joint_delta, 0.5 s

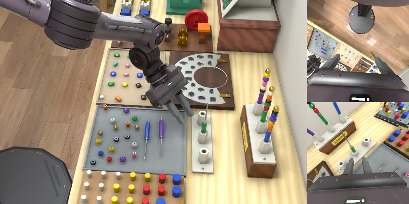R joints 81 57 -114 88 -59 -47 12, 530 -472 84, 34 -59 -73, -92 -37 -13, 26. L joints 155 7 -109 116 -46 53 -150, 304 -53 413, 0 0 -100, 0 100 0, 110. Torso joints 856. Base. Camera 85 -1170 922, 32 65 -69, 90 -43 2

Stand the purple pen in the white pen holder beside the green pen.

R493570564504511674528500 L500500500500500500500500 B500500500
